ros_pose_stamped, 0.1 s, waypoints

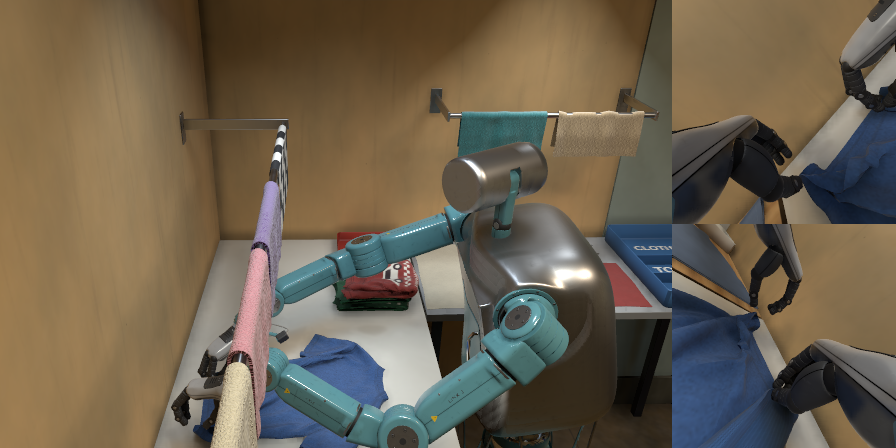R 745 43 22, 26 15 -95, 70 65 30, 0, tips 16 42 123, 21 54 125, 4 52 124. L 749 206 64, 31 1 -95, -95 11 -31, 28, tips 15 -25 124, 21 -68 125, 4 -68 125. Base. Camera 453 1142 986, 1 -89 -45, -100 -1 0
right_pose: {position: {x: 0.7450, y: 0.0431, z: 0.0220}, orientation: {x: 0.402, y: 0.903, z: 0.125, w: 0.090}}
right_gripper: {position: 0.0000}
right_thumb: {thumb_x: 0.0157, thumb_y: 0.0421, thumb_z: 0.1231}
right_index: {index_x: 0.0207, index_y: 0.0543, index_z: 0.1248}
right_middle: {middle_x: 0.0045, middle_y: 0.0522, middle_z: 0.1236}
left_pose: {position: {x: 0.7487, y: 0.2064, z: 0.0643}, orientation: {x: -0.661, y: 0.734, z: -0.101, w: 0.121}}
left_gripper: {position: 0.0280}
left_thumb: {thumb_x: 0.0152, thumb_y: -0.0253, thumb_z: 0.1241}
left_index: {index_x: 0.0211, index_y: -0.0684, index_z: 0.1254}
left_middle: {middle_x: 0.0038, middle_y: -0.0683, middle_z: 0.1251}
base: {forward: 0.0000, left: 0.0000, turn_left: 0.000}

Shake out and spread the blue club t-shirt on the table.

right_pose: {position: {x: 0.7451, y: 0.0430, z: 0.0218}, orientation: {x: 0.401, y: 0.902, z: 0.125, w: 0.095}}
right_thumb: {thumb_x: 0.0175, thumb_y: 0.0569, thumb_z: 0.1171}
right_index: {index_x: 0.0199, index_y: 0.0424, index_z: 0.1199}
right_middle: {middle_x: 0.0046, middle_y: 0.0489, middle_z: 0.1220}
left_pose: {position: {x: 0.7422, y: 0.2070, z: 0.0768}, orientation: {x: -0.632, y: 0.760, z: -0.093, w: 0.122}}
left_gripper: {position: 0.0282}
left_thumb: {thumb_x: 0.0153, thumb_y: -0.0250, thumb_z: 0.1242}
left_index: {index_x: 0.0210, index_y: -0.0677, index_z: 0.1253}
left_middle: {middle_x: 0.0039, middle_y: -0.0674, middle_z: 0.1251}
